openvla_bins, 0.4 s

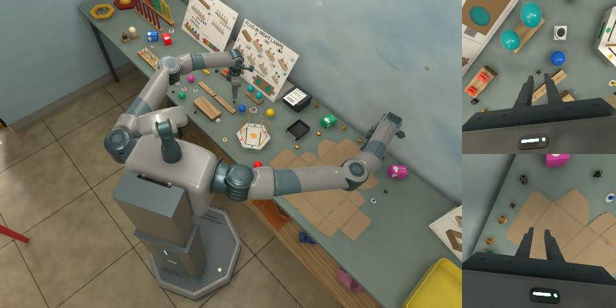R 656 -9 1510, -8 49 87, -36 80 -48, 29. L 19 -339 1717, -1 52 86, 11 85 -51, 29. Base. Camera 1364, 1 -52 -85

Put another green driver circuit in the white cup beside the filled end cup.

146 115 139 147 175 243 58 128 128 128 128 128 128 57 128 128 128
